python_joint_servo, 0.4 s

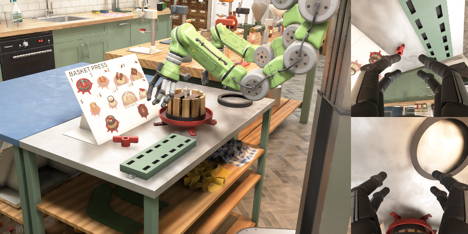R joints 48 -24 66 66 129 139 -77, 336 -465 96, 1 4 -100, -92 39 1, 89, tips 19 -52 147, 18 53 147, -18 53 147, -18 -52 147. L joints -22 11 27 86 110 135 81, 580 85 180, 37 20 -91, -47 88 1, 34, tips 19 25 146, 18 -25 146, -18 -25 147, -18 25 147. Torso joints 780. Base. Camera 456 1428 630, 4 -93 -36, -100 -5 2
right.servo_j([0.834, -0.417, 1.148, 1.146, 2.245, 2.431, -1.353])
right.gripper.move(0.089)
right.move_thumb(0.019, -0.052, 0.147)
right.move_index(0.018, 0.053, 0.147)
right.move_middle(-0.018, 0.053, 0.147)
right.move_ring(-0.018, -0.052, 0.147)
left.servo_j([-0.381, 0.185, 0.477, 1.495, 1.918, 2.355, 1.415])
left.gripper.move(0.034)
left.move_thumb(0.019, 0.025, 0.146)
left.move_index(0.018, -0.025, 0.146)
left.move_middle(-0.018, -0.025, 0.147)
left.move_ring(-0.018, 0.025, 0.147)
torso.move(0.780)
base.move(0.000, 0.000, 0.000)

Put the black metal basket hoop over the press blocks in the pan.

right.servo_j([1.049, -0.541, 1.155, 1.226, 2.288, 2.398, -1.458])
right.move_thumb(0.019, -0.053, 0.147)
left.servo_j([-0.381, 0.186, 0.476, 1.494, 1.919, 2.354, 1.416])
left.gripper.move(0.033)
left.move_thumb(0.019, 0.024, 0.146)
